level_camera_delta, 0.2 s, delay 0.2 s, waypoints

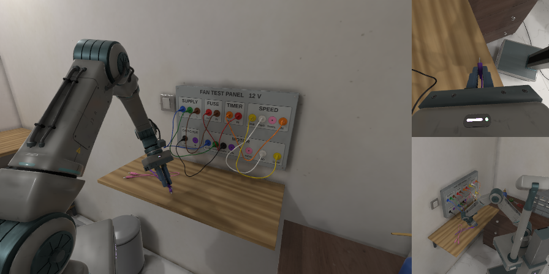R -144 426 646, 41 83 -38, -67 0 -74, 10. Base. Camera 487, 1 34 94, 100 -2 0

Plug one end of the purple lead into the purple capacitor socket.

R479465491503484506490 B500500500
